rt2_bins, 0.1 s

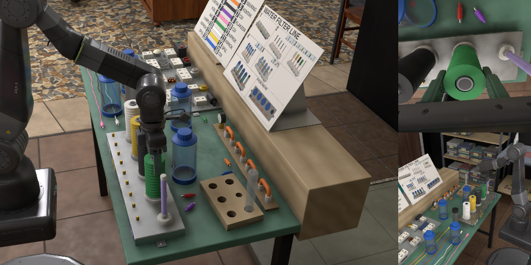R 469 -134 153, 1 0 -100, 7 -100 0, 57. Base. Camera 330 -1166 957, 21 80 -56, 97 -23 2

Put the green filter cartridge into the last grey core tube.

0 128 128 128 128 128 128 134 128 128 128
